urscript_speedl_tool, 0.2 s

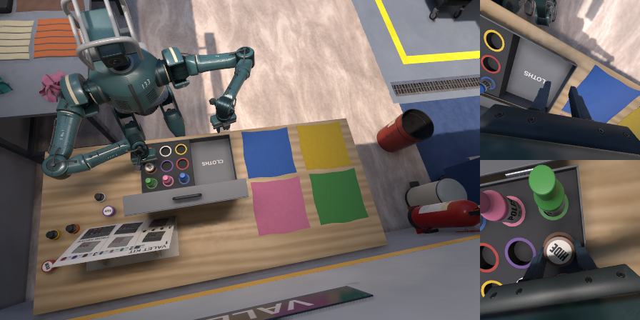R -337 1219 355, 7 96 -25, -97 0 -25, 50. L 23 1081 519, 0 100 -2, 91 1 40, 36. Base. Camera 1287, 9 94 32, 99 -10 0

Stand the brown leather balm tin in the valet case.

speedl(in_tool([0.000, 0.000, 0.000, 0.00, 0.00, 0.00]), a=5) # right
rq_move(149) # right
speedl(in_tool([0.000, 0.000, 0.000, 0.00, 0.00, 0.00]), a=5) # left
rq_move(172) # left
set_base([0.000, 0.000, 0.00])
